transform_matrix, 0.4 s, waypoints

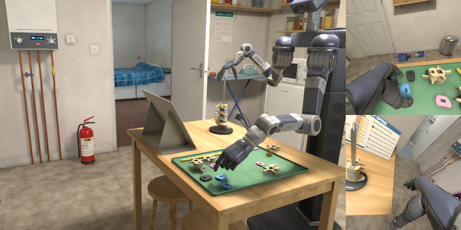R 352 -421 1038, 0 0 -100, 100 0 0, 96, tips 15 -12 123, 21 106 124, 4 106 125, -13 107 122, -28 104 102. L 569 457 800, 30 -37 -88, -77 -64 0, 40, tips 15 -9 124, 16 -85 125, 6 -43 74, -10 -40 66, -22 -39 59. Base. Camera 822 1497 1275, -5 -97 -25, -100 5 1
right matrix: 0.000 1.000 -0.002 0.352 1.000 0.000 0.001 -0.421 0.001 -0.002 -1.000 1.038; gripper: 0.096; thumb: 0.015 -0.012 0.123; index: 0.021 0.106 0.124; middle: 0.004 0.106 0.125; ring: -0.013 0.107 0.122; little: -0.028 0.104 0.102
left matrix: 0.562 -0.771 0.300 0.569 -0.677 -0.637 -0.368 0.457 0.475 0.004 -0.880 0.800; gripper: 0.040; thumb: 0.015 -0.009 0.124; index: 0.016 -0.085 0.125; middle: 0.006 -0.043 0.074; ring: -0.010 -0.040 0.066; little: -0.022 -0.039 0.059
base: 0.000 0.000 0.000

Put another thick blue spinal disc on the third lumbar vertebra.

right matrix: 0.000 1.000 -0.001 0.352 1.000 0.000 0.000 -0.421 0.000 -0.001 -1.000 1.039
left matrix: 0.568 -0.765 0.304 0.570 -0.676 -0.644 -0.358 0.458 0.469 -0.002 -0.883 0.758; gripper: 0.041; middle: 0.006 -0.044 0.074; ring: -0.010 -0.040 0.065; little: -0.021 -0.039 0.059
